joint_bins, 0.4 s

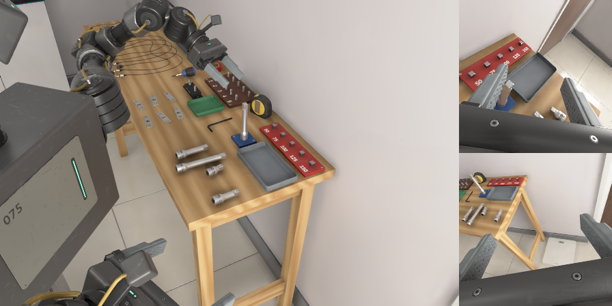R joints 92 45 -48 139 -61 3 -51, 420 -73 1091, 30 84 -46, 93 -36 -6, 110. L joints 104 132 -67 127 -61 31 -84, 269 563 1018, 82 -28 -50, -23 -96 16, 70. Torso joints 588. Camera 558 -324 1525, -24 73 -64, 95 32 0

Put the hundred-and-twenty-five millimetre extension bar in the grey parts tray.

128 128 128 128 128 128 128 255 128 138 86 142 132 79 100 127 128
